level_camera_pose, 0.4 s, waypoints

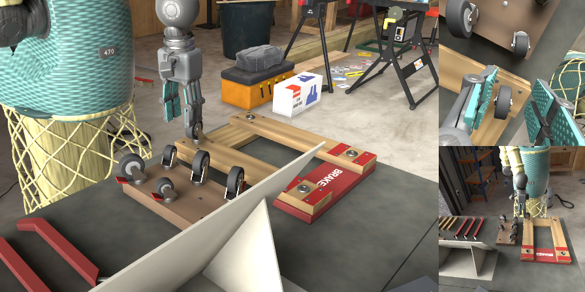R -82 374 861, 0 100 1, -84 0 54, 47. Base. Camera 509, 0 47 88, 100 0 0
R479593465500600501416500554047 B500500500

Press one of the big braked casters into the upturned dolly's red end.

R460594440500600501449500586047
